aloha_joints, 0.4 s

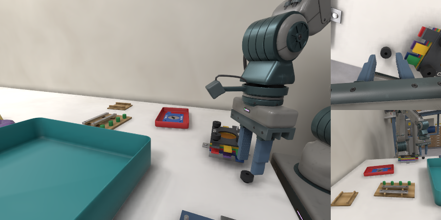R joints -15 0 22 127 0 53 15, 331 206 49, -1 0 -100, 38 -92 0, 37. Torso joints 375. Base. Camera 416 521 231, 28 -92 -28, -96 -29 2
[-0.261, 0.007, 0.389, 2.216, -0.001, 0.927, 0.257, 0.34, 0.375, 0.000, 0.000, 0.000]

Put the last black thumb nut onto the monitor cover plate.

[-0.265, 0.038, 0.391, 2.246, -0.016, 0.868, 0.275, 0.34, 0.375, 0.000, 0.000, 0.000]
